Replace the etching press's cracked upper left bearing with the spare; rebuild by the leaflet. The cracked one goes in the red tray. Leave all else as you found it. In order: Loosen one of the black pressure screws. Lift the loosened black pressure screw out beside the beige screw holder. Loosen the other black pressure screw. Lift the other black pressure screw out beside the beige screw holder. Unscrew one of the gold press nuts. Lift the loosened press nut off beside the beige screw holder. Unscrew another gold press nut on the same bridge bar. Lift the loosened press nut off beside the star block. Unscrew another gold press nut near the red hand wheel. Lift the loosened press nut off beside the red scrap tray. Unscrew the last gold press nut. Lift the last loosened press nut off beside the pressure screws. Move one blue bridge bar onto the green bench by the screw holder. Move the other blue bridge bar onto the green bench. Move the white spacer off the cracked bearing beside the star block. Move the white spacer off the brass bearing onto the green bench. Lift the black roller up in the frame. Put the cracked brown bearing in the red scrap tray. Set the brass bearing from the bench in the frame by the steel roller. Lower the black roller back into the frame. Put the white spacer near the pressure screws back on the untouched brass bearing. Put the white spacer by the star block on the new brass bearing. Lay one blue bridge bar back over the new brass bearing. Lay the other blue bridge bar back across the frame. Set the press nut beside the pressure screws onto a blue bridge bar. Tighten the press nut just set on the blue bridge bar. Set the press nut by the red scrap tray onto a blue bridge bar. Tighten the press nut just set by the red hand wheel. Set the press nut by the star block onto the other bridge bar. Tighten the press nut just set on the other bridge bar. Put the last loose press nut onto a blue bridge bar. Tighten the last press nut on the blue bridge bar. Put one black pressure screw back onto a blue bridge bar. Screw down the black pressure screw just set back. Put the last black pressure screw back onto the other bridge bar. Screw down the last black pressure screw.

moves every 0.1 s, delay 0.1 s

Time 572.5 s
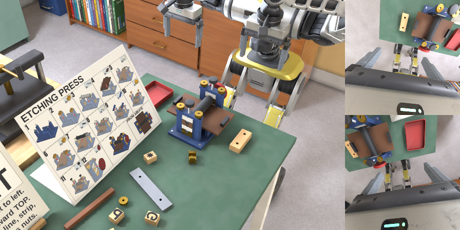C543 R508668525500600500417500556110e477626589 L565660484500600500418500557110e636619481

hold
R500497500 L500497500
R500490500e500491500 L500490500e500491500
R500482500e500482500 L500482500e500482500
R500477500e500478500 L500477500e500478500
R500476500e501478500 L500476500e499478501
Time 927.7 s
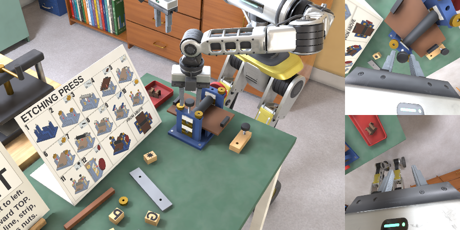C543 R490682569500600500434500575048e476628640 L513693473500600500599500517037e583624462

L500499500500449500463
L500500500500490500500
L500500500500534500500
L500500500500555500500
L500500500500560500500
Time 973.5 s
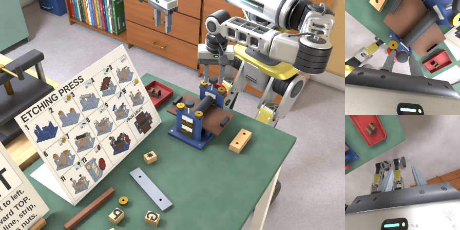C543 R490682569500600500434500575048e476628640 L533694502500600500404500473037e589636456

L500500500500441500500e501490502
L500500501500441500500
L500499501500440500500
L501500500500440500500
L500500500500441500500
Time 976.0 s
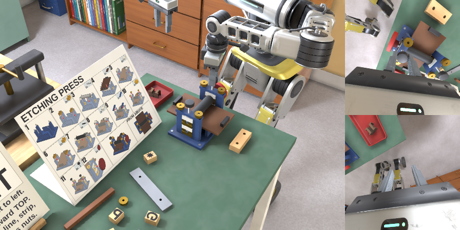C543 R490682569500600500434500575048e476628640 L534694502500600500446500416028e589633457

L500500500500560500500e500504499
L500499501500560500500
L500500501500560500500
L500500501500560500500
L500500501500560500500
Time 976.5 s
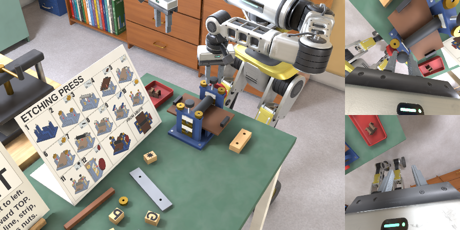C543 R490682569500600500434500575048e476628640 L534694502500600500401500512028e589637456

L500500501500560500500e500504499
L500499501500559500500
L500499501500560500500
L500499501500561500500
L500500500500562500500e501502499
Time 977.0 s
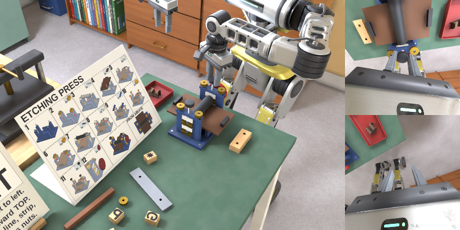C543 R491682569500600500434500575048e476628640 L534694503500600500476500597029e588640456

L500500500500562500500
L500500500500558500500
L501500500500537500500
L500500500500515500500
hold
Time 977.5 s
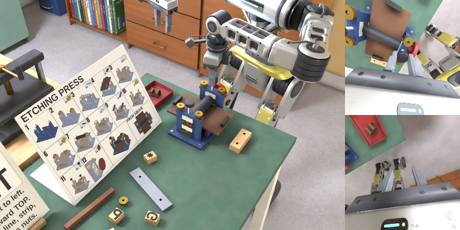C543 R490682569500600500434500575048e476628640 L534694502500600500540500592028e589641456

hold
L500500500500502500514
hold
hold
hold
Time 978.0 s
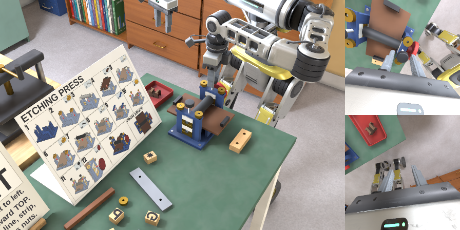C543 R490682569500600500434500575048e476628640 L534694502500600500541500591042e588641456

hold
L500496500
L500490500
L500485500
L502482499500497500528
L511481493500481500500
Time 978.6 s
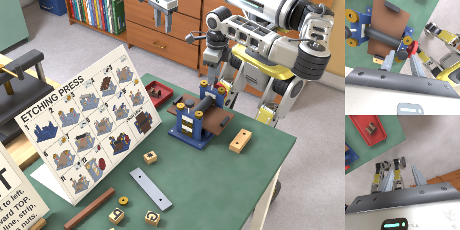C543 R490682569500600500434500575048e476628640 L534689502500600500541500591042e589639456

L523482486500464500500
L536486477500459500500e545491491
L545490471500462500500e558495492
L549492469500465500500e565502495
L550494469500467499500e564506501
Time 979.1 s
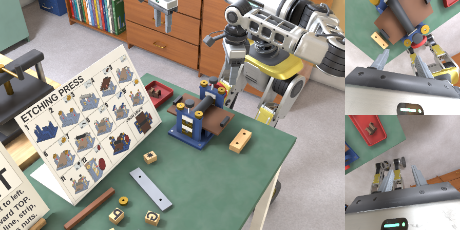C543 R491683569500600500434500575048e476628640 L553681490499600500473500596070e615636452

L548495470500468499500
L545496472500468499500
L539496475500470499500
L532497479500471499500
L523497485500471500500
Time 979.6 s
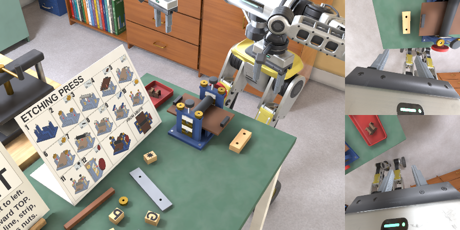C543 R491682569500600500434500575048e476628640 L574679476500600500428500569070e643642457

L516496490500472500500
L508497495500482499500
L502499498
hold
hold
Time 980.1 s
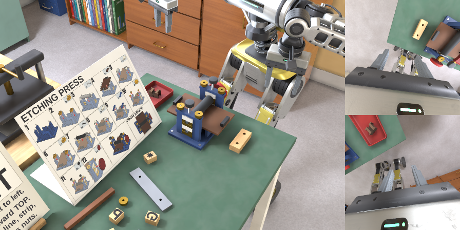C543 R490682569500600500434500575048e476628640 L580677473500600500409500542070e648643459

L500500500500500500500
hold
hold
hold
hold
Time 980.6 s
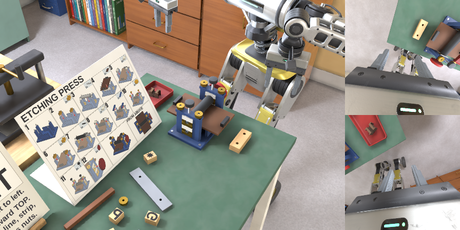C543 R490682569500600500434500575048e476628640 L580677473500600500409500542070e648643459

hold
hold
hold
hold
hold
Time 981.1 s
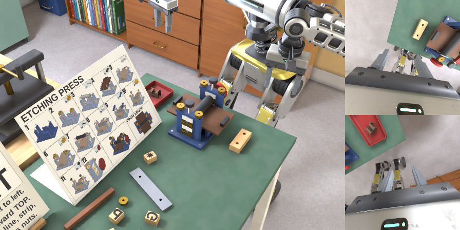C543 R490682569500600500434500575048e476628640 L580677473500600500409500542070e648643459

done
